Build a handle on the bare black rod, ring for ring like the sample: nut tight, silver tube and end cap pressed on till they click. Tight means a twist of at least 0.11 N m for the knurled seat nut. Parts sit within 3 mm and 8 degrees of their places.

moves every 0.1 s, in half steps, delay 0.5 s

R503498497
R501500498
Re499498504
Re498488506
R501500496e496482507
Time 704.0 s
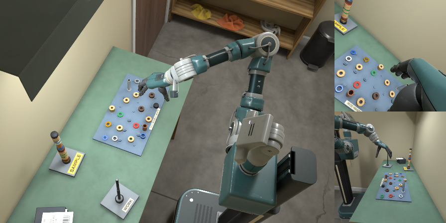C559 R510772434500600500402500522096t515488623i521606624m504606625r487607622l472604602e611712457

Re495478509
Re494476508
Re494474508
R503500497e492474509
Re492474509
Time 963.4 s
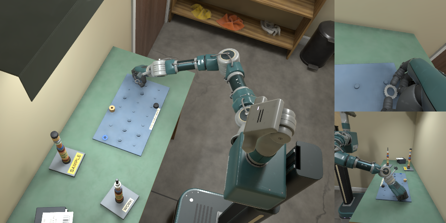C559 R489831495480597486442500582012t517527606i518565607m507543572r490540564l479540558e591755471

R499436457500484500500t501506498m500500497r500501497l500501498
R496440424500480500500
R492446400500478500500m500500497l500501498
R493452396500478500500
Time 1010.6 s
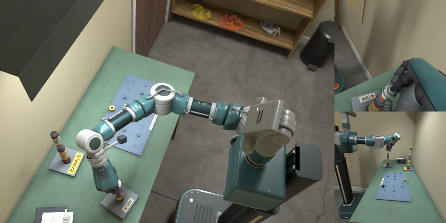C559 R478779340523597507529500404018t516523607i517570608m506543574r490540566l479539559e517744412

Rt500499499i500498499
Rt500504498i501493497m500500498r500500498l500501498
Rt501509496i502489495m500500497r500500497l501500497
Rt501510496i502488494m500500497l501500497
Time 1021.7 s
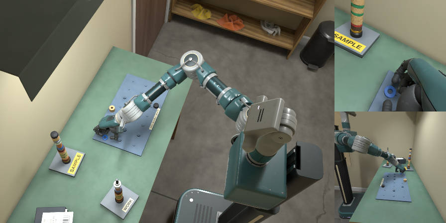C559 R458826410492595471404500527021t516522607i517572608m506543574r490540566l479539560e549746457

R500502500496500502500
R501502498496500502500
R501502498497500500500
R501504498497500500500
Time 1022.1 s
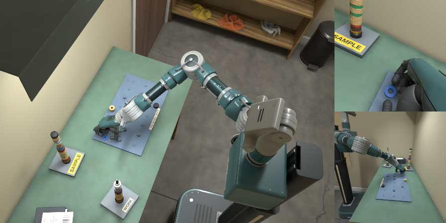C559 R457827410491595469404500527021t516522607i517572608m506543574r490540566l479539560e550747457

R500504500496500502500
R500502500496500502500
R500502500496500502500
R501504498496500502500
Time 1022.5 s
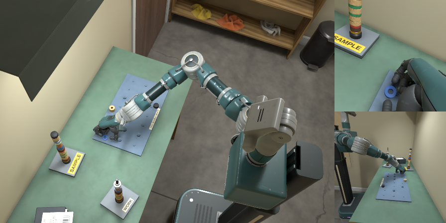C559 R457827410491594466404500527021t516522607i517572608m506543574r490540566l479539560e551748458

R500506500
R500506500497500500500
R498506499
R497508500
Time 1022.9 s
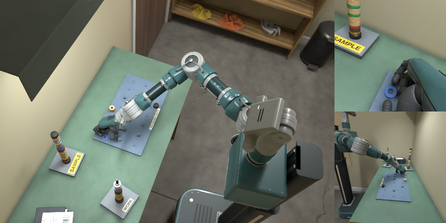C559 R457828410490593464404500526021t516522607i517572608m506543574r490540566l479539560e551748458

R497510500
R497510500
R497510497
R503498497
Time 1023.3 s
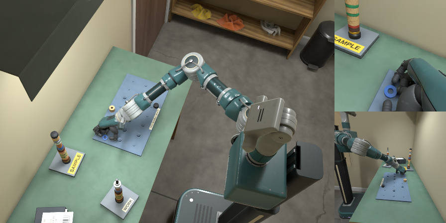C559 R456830411489592461404500526021t516522607i517572608m506543574r490540566l479539560e551749458

R505498497
Rt500499500
hold
hold
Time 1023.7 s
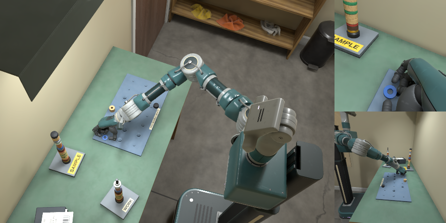C559 R455831411489591461404500526021t517522606i517572608m506543574r490540566l479539560e550750457

hold
R503502497
R503504497
hold
hold
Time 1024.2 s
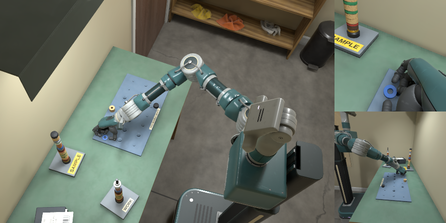C559 R456831411489592461404500526022t517521606i517572608m506543574r490540566l479539560e550750457

R501502496511500496500
R499502494519500493500t500503500i500498500
R499502494516500493500t501508500i501492500
Rt500508501i500497501
Rt500502500i500498500m500500499r500500499l500500499
Rt500503499i501497499m500500497r500500497l501500497
Rt500503498i501495498
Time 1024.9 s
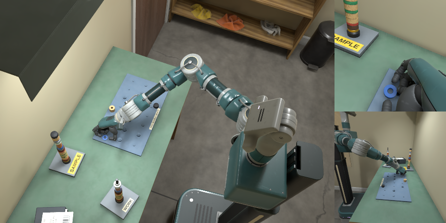C559 R456831411490593463404500527022t517521606i517572607m506543574r490540566l479539560e550750457

Rt500504498m500500497r500500497l501501497
Rt500505499i500495499m500500497r500500497l501501497
Rt500504499i500496499m500500497
Rt500505499m500500497r500500497l500500498
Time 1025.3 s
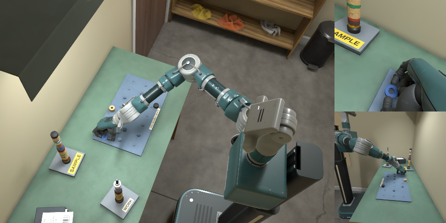C559 R455831411493595470404502526013t518528606i517567607m506543574r490540566l479539560e548749455

Ri501495499m500500497l500500498
R503498497t500506499m500500497r500501497l500500498
R503490497i501494499m500500497l500501498
R501476496
